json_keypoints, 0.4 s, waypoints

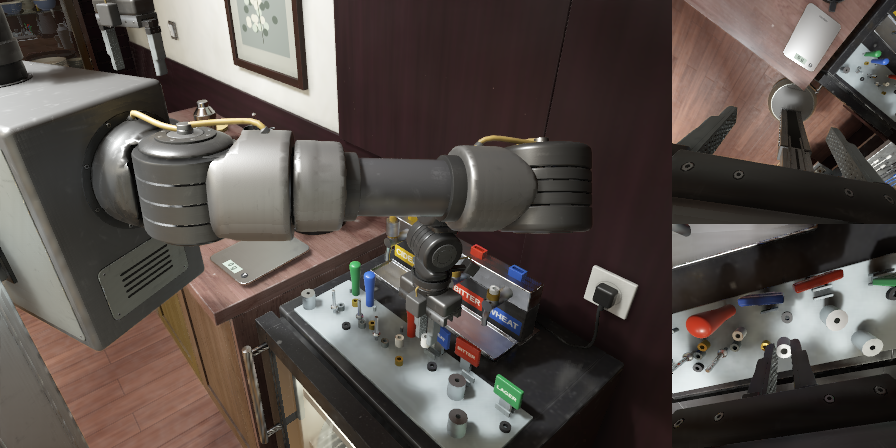R 412 -409 104, 0 0 -100, -39 -92 0, 17. L 383 186 561, 0 0 -100, 0 -100 0, 110. Base. Camera -229 -616 766, 72 45 -53, 50 -86 -4
{"right": {"points": [412.1, -409.8, 223.6, 419.6, -392.1, 103.7, 405.2, -426.5, 103.5]}, "left": {"points": [383.1, 186.3, 680.8, 383.2, 121.4, 560.8, 383.1, 251.4, 560.8]}, "base": [0.0, 0.0, 0.000]}

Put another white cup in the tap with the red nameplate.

{"right": {"points": [532.1, -407.2, 289.7, 538.6, -391.2, 169.7, 525.3, -422.7, 169.7]}, "left": {"points": [384.1, 186.9, 680.4, 384.1, 121.9, 560.4, 384.0, 251.9, 560.4]}}
